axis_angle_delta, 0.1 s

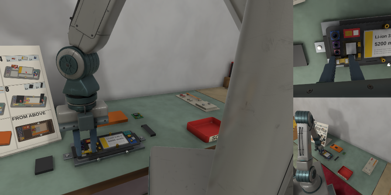R 199 385 31, 0 -1 -100, 48 -88 1, 25. Base. Camera -196 232 325, 94 1 -34, 3 -100 5

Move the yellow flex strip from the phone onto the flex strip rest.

position: 0.0 0.0 0.1; rotation: -0.92 -0.39 -0.10 0.2; gripper: 1.9
base: 0.0 0.0 0.0
